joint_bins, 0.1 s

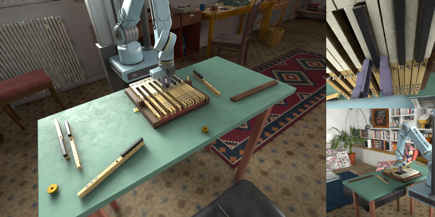R joints -14 34 -18 120 13 33 -28, 493 0 65, 0 0 -100, 1 100 0, 16. Torso joints 519. Base. Camera 1089 -361 479, -68 37 -63, 53 85 -8

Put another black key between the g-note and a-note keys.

126 125 126 128 125 132 129 58 128 128 128 128
